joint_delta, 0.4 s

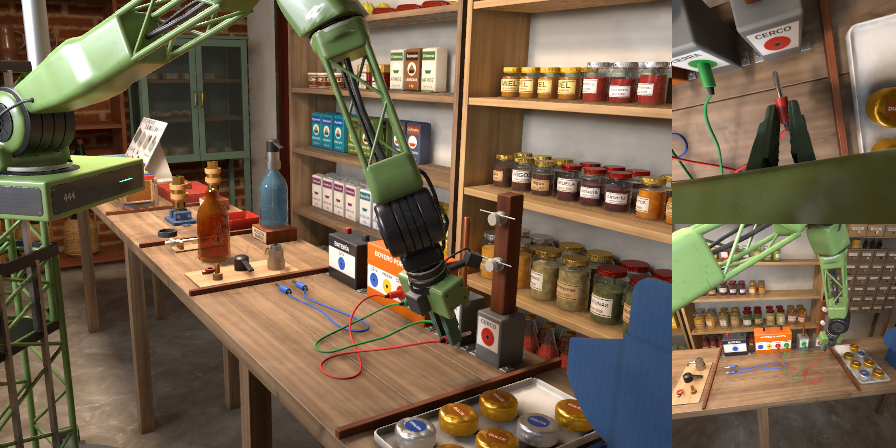R joints 15 62 94 -117 -25 61, 961 -142 57, 28 31 -91, 73 -69 -1, 13. Torso joints 816. Base. Camera 1016 -1151 501, -24 94 -24, 97 25 0

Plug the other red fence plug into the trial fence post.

R492512483515513509487
